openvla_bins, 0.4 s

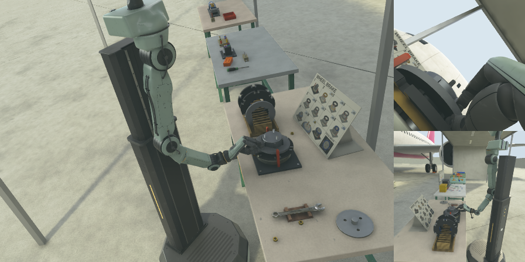R 330 88 1642, 98 17 -3, 15 -92 -37, 0, tips 24 41 149, 22 66 149, 8 54 76, -14 52 67. Base. Camera 1156, -19 -81 -56

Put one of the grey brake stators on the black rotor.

125 129 126 128 128 128 3 129 100 139 123 151 139 128 128 128 128 128 128 128 128 128
